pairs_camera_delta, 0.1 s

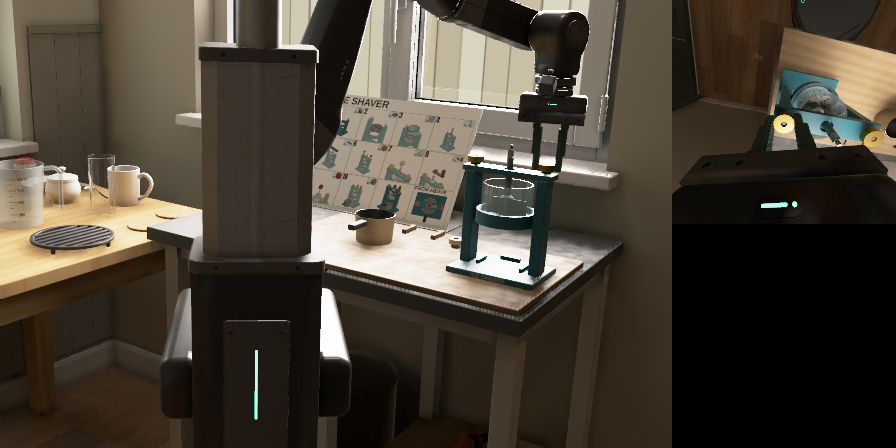R 371 -106 1440, -3 96 26, -95 -11 29, 27. Base. Camera 505, 3 -96 -27

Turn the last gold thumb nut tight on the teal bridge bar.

position x=+0 y=-1 z=+0 rotation rx=-0.9 ry=+27.0 rz=+7.5 grip=-27
